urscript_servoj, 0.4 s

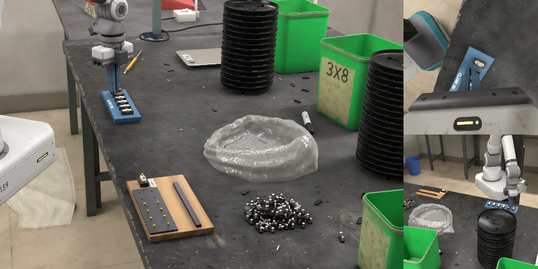R joints -70 21 118 0 41 93, 217 421 804, 0 0 -100, 40 92 0, 4. Torso joints 356. Camera 919 -1003 1385, -27 87 -42, 95 31 3
servoj([-1.2150, 0.3730, 2.0624, -0.0018, 0.7090, 1.6258])
rq_move(246)
set_torso([0.356])

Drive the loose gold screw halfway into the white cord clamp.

servoj([-1.2162, 0.3724, 2.0628, -0.0046, 0.7085, 1.6406])
rq_move(223)
